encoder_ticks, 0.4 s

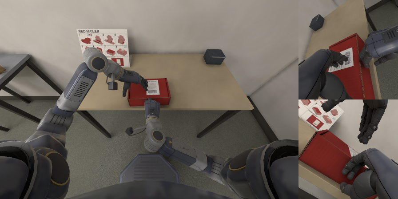R joints 56 14 -122 114 -55 -74 68, 419 4 800, 59 2 -81, 81 4 59, 14, tips 15 32 124, 24 62 126, 6 59 124, -10 40 66, -22 39 60. L joints 36 58 -56 104 71 -90 -16, 448 72 896, 1 1 -100, -37 93 1, 96, tips 15 12 123, 21 -107 124, 4 -107 125, -12 -107 122, -28 -104 102. Torso joints 469. Base. Head 0 55. Camera 104 1 1320, 57 0 -82, 0 -100 0
2684,2208,660,3340,1427,1201,2819,14,15,32,124,24,62,126,6,59,124,-10,40,66,-22,39,60,2458,2709,1406,3233,2861,1019,1861,96,15,12,123,21,-107,124,4,-107,125,-12,-107,122,-28,-104,102,469,0,0,2048,2047,2675

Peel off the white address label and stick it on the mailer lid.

2682,2169,732,3316,1435,1267,2776,17,15,32,124,24,62,126,6,65,126,-10,41,65,-21,39,60,2662,2624,1416,3382,2806,979,1929,96,15,12,123,21,-106,124,4,-107,125,-13,-107,122,-27,-104,102,469,0,0,2048,2046,2675
